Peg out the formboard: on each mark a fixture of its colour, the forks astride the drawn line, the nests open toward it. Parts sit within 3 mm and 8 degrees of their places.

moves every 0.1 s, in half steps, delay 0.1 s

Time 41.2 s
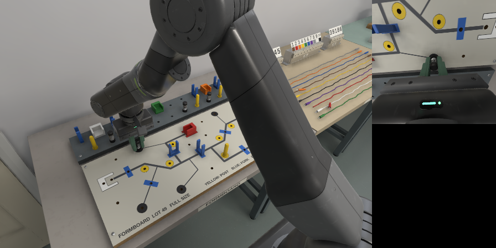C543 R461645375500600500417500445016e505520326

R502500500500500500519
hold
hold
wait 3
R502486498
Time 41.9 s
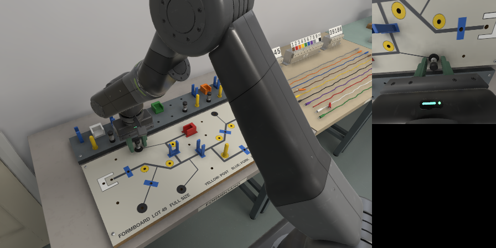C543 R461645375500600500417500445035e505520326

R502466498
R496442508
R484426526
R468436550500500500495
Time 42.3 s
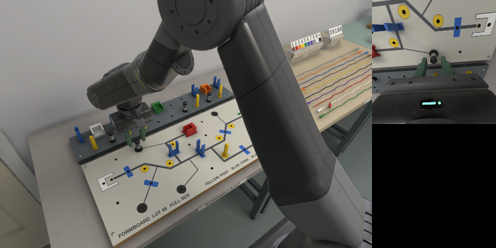C543 R459634377500600500417500445035e509517325

R454464570
R456490570
R468500552
R484498528
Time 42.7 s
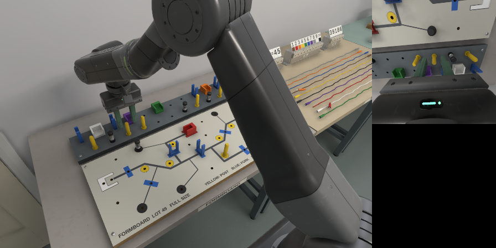C543 R451630390500600500417500445030e504524331

R496498510
hold
hold
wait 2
R502526500
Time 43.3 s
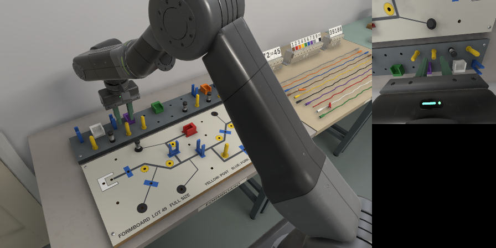C543 R450630392500600500417500445030e504525332

R502552500
R502554500
R502536500
R502516498
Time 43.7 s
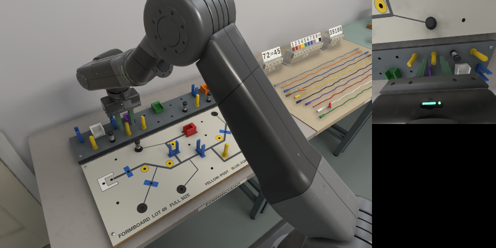C543 R450639392500600500417500445030e501529334

R502504498
hold
R502498500500500502470
hold
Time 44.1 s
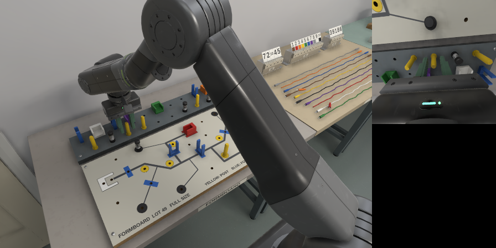C543 R450641392500600500417500445030e501529334

R502498500500500500500
hold
hold
hold
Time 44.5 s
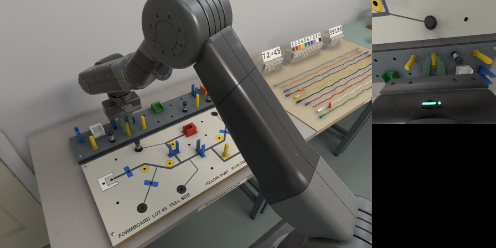C543 R450641392500600500417500445012e501529334

R504488498
R504470498
R510446494
R520424484
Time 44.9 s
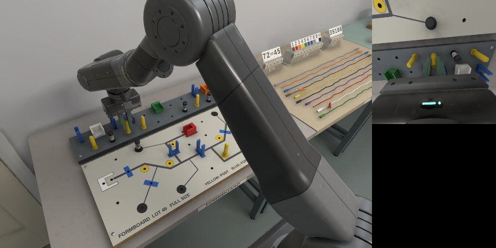C543 R450635392500600500417500445012e503526333

R540422468
R560440450
R574462440
R580476436
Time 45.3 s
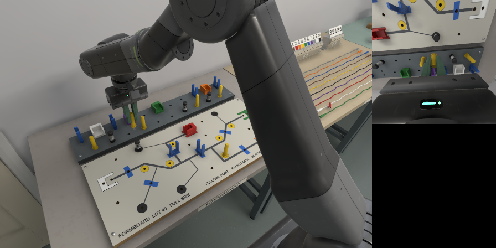C543 R462622382499600501417500445012e514513324

R584488434
R584498432
R580510434
R576526438
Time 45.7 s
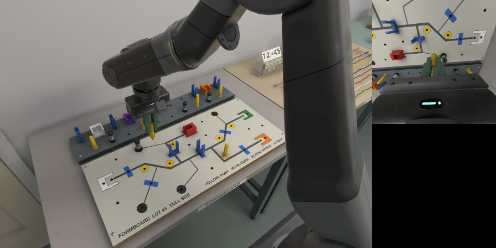C543 R479622368499600500417500445012e526503315

R562542450
R540554468
R520552484
R506538494
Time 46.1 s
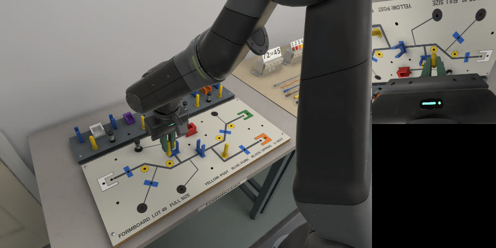C543 R488632361500600500417500445012e526503314

R502520498
hold
R502500498
hold
hold
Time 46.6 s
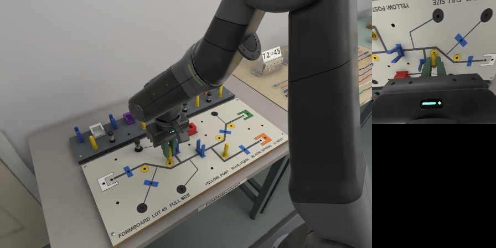C543 R488635360500600500417500445012e524504315

R500504500
R500510500
R500516500
R502520500
R502520500
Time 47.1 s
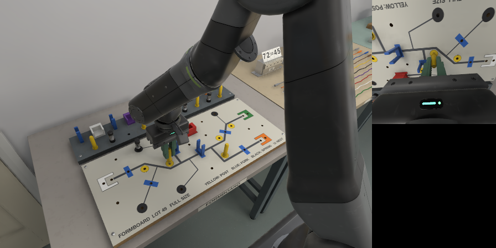C543 R488638361500600500417500445012e522505317

R502516498
R502510498
hold
hold
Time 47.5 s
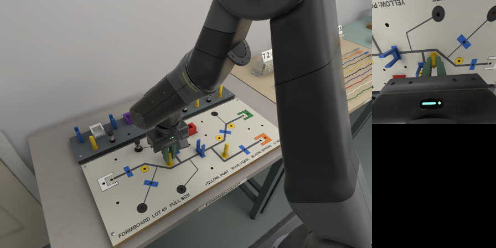C543 R488641360500600500417500445012e521506318

R502502500500500500518
hold
hold
hold
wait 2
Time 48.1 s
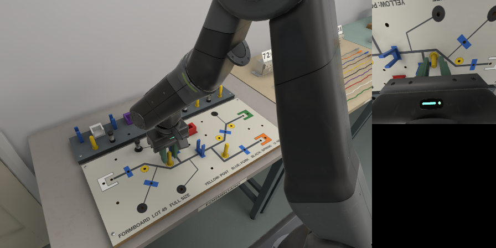C543 R488641361500600500417500445030e520507318

R502486498
R500464498
R500436500
R500410502
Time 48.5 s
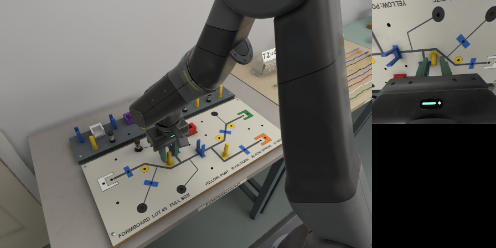C543 R488636360500600500417500445030e525503315

R486412524
R464442558
R446474586
R438490596
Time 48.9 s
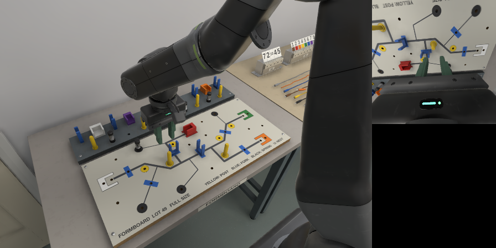C543 R483621369500600500417500445030e527503316

R438498594
R440504594
R444516590
R450530582
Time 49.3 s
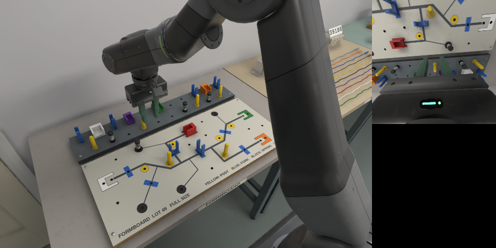C543 R469621389500600500417500445030e516514329

R462538558
R480538530
R494526510
R500510502
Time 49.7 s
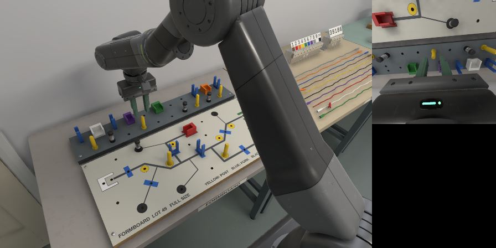C543 R462629400500600500417500445030e510523336

hold
hold
R504528500
R504554500
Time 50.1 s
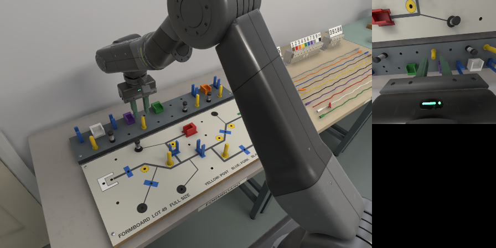C543 R462632400500600500417500445030e509524337

R502554500
R502534500
R502516500
hold
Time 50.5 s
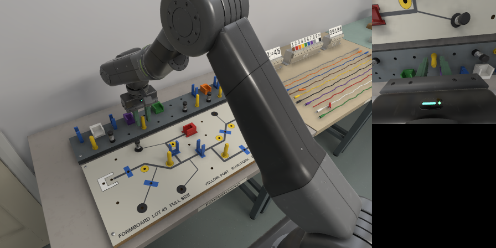C543 R462641400500600500417500445030e507528339

hold
R502498498500500500470
hold
hold
hold
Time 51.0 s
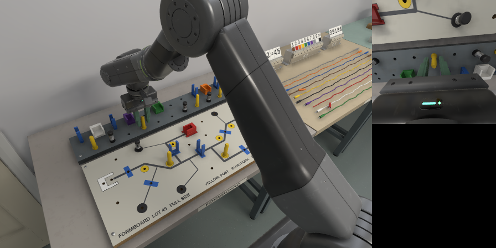C543 R462641400500600500417500445012e506528339

hold
hold
R502494500
R502478500
R504458498
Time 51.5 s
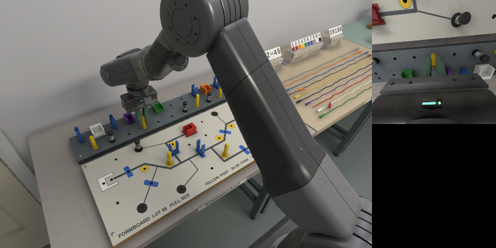C543 R462639400500600500417500445012e507527339

R516438488
R534432474
R558452458
R578480444
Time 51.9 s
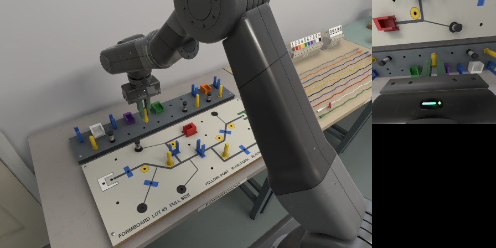C543 R469627395500600500417500445012e515517333

R588498438
R586508438
R572522450
R552534464
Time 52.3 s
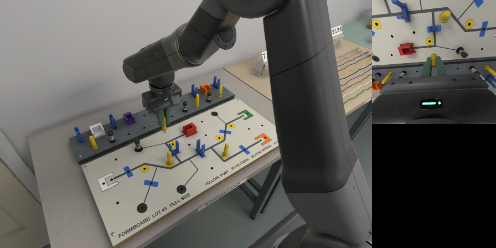C543 R486629383500600500417500445012e524508326

R528534480
R512526492
R504514498
hold
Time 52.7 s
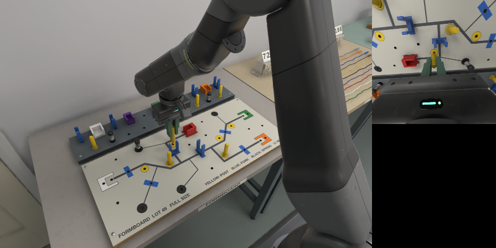C543 R490635381500600500417500445012e523509327

hold
hold
R500502498
R498510498
R498516500
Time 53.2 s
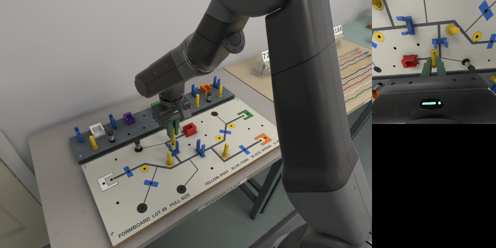C543 R490636381500600500417500445012e523509327

R500518500
R502520500
R502518500
R502510498
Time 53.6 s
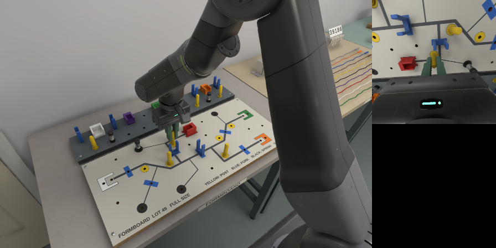C543 R490640381500600500417500445012e521511329

hold
hold
R500500500500500500518
hold
hold
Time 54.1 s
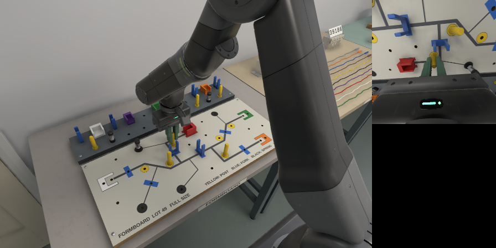C543 R490641381500600500417500445012e521511329

hold
hold
R502498498
R502486498
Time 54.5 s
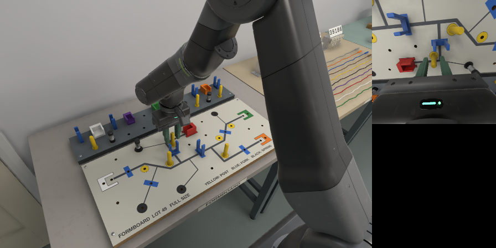C543 R490641381500600500417500445030e520511329

R502468498
R498448508
R492432522
R484440548500500500520
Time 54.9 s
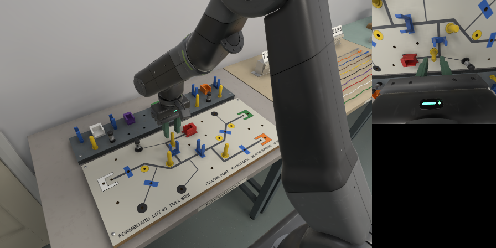C543 R489631383500600500417500445030e524508326

R472466576
R464490594
R462498600
R464504598
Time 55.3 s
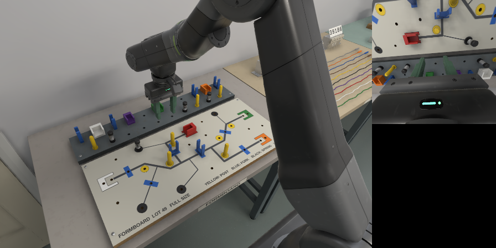C543 R481627402500600500417500445050e520515336

R464510598
R466520592
R470534582
R478540558
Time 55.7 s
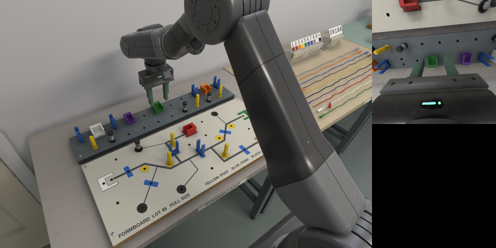C543 R474631421500600500417500445050e514530349

R490536530
R498522510
R500510500
hold
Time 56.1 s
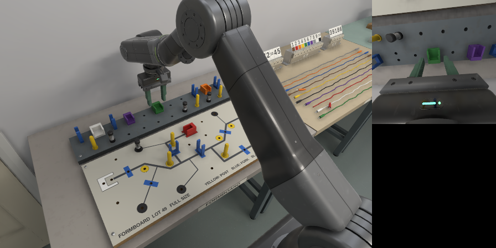C543 R472637426500600500417500445050e512535353

hold
hold
R502518498
R504536498
R504538500
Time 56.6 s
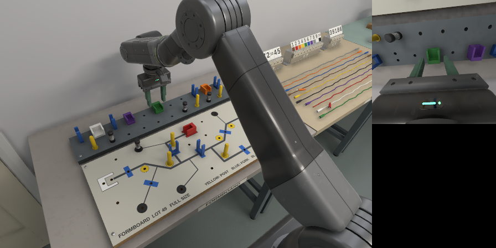C543 R472640425500600500417500445050e511537354

R502524500
R500510498
hold
hold
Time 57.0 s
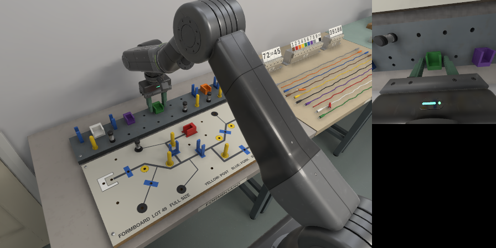C543 R473645426500600500417500445050e510539355

R502498500500498500460
R502498500500498500460
R502498498500500500460
hold
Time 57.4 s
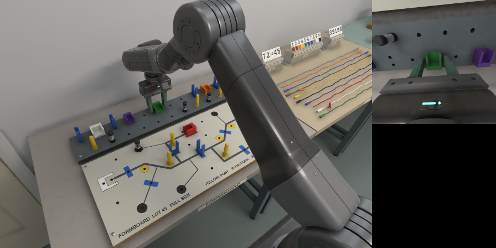C543 R473645426500600500417500444046e510539355

R500498498500500500460
R500498500500500500490
R502496500500500500490
R502478500500500502490
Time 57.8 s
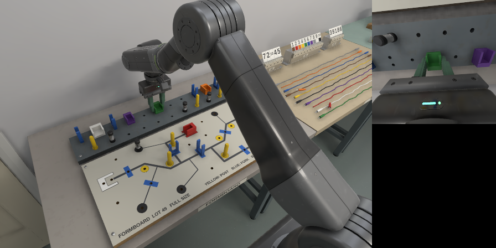C543 R473644426500600500417500444035e510539355

R504456498500502502500
R514436498500514500500
R528430496500528500500
R548438496500536500500
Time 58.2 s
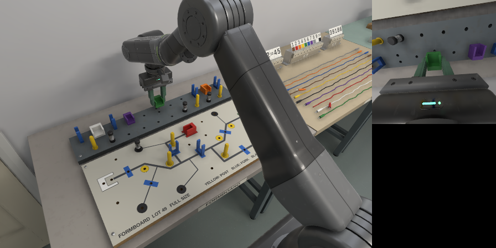C543 R475633425500600500412500453035e514532352

R566452494500538500500
R578468494500538500500
R584478494500538500500
R586488494500538498500
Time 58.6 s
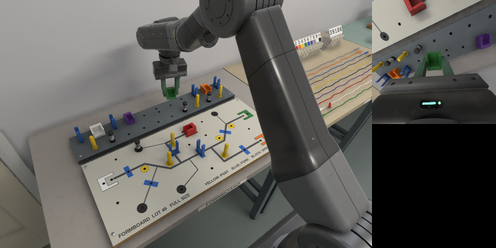C543 R491625425499600500402499480035e524523349

R586492494500538498500
R586496494500538500500
R586498494500538500500
R586498492500538500500
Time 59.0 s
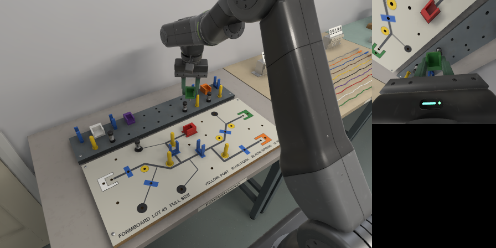C543 R509625424500600500400500508035e533517348

R584498494500538500500
R584498492500538500500
R584498494500538500500
R586500494500538500500
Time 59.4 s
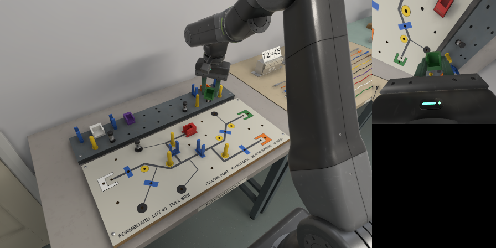C543 R527625423499600501407499536035e542513347

R586502494500538498500
R584504492500538498500
R584510492500538500500
R582518494500538500500
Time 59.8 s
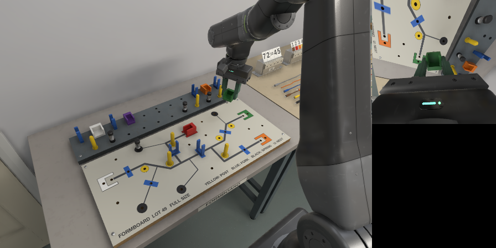C543 R546626421500600500421499561035e550511347

R576528494500538500500
R562542494500536500500
R544550496500532500500
R522544498500524498500
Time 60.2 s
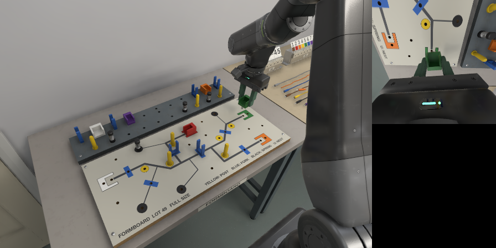C543 R559635421499600500439499580035e556514352

R508530496500514498500
R500514496
hold
hold
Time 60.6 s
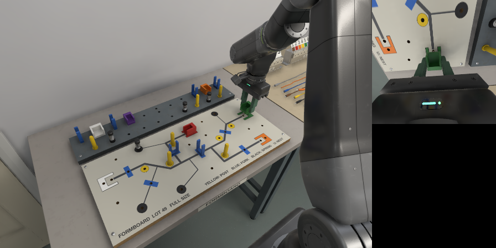C543 R560639421500600500444500583035e556516354

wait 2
R500502496
R500508496
R498516496
R498518498
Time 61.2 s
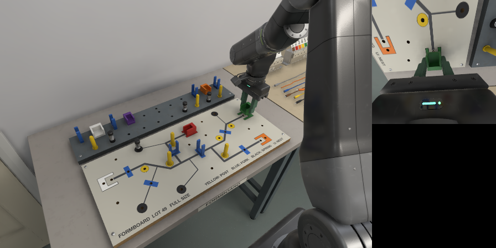C543 R560641420500600500444500583035e555517355

R500520498
R500516498
R500508498
hold
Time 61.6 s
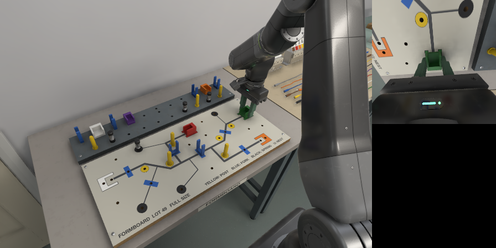C543 R560645420500600500444500583035e555518357

hold
R500500498500500500515
hold
hold
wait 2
